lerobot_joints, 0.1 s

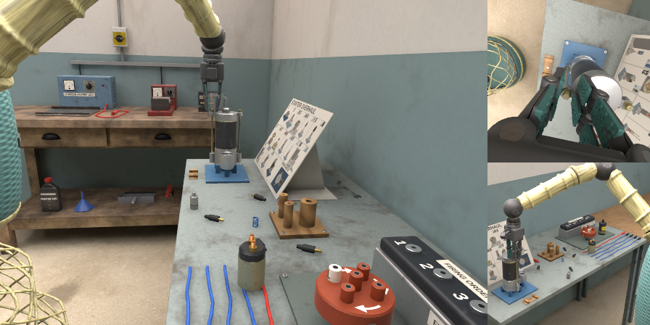R joints 134 14 46 88 -43 -68 -13, 784 -3 247, 0 1 -100, 87 -49 0, 21. Torso joints 564. Base. Camera 242 -1064 392, 52 81 -29, 85 -53 3
{"j1.pos": 133.9, "j2.pos": 14.1, "j3.pos": 45.6, "j4.pos": 88.3, "j5.pos": -42.6, "j6.pos": -68.3, "j7.pos": -13.5, "grip.pos": 19, "t1.pos": 563.9, "forward.pos": 0.0, "left.pos": 0.0, "turn_left.pos": 0.0}

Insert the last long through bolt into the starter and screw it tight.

{"j1.pos": 131.2, "j2.pos": 16.8, "j3.pos": 50.8, "j4.pos": 89.1, "j5.pos": -47.6, "j6.pos": -71.1, "j7.pos": -35.8, "grip.pos": 25, "t1.pos": 564.4, "forward.pos": 0.0, "left.pos": 0.0, "turn_left.pos": 0.0}
